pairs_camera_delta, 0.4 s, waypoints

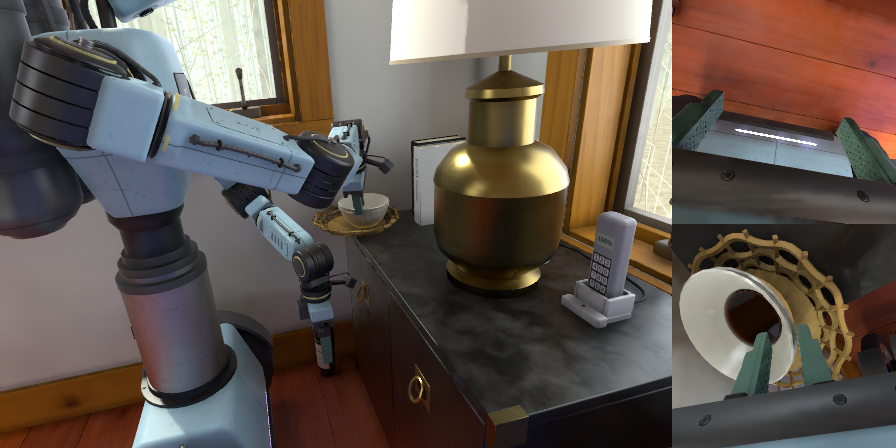R 61 -47 1039, 16 73 67, -14 69 -71, 26. L -32 274 939, 8 93 36, 23 34 -91, 110. Camera 955, -8 -93 -36

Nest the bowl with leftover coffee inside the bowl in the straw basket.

R: position x=-6 y=-30 z=-27 rotation rx=-0.1 ry=+0.0 rz=+0.0 grip=+29 | L: position x=+0 y=+0 z=+0
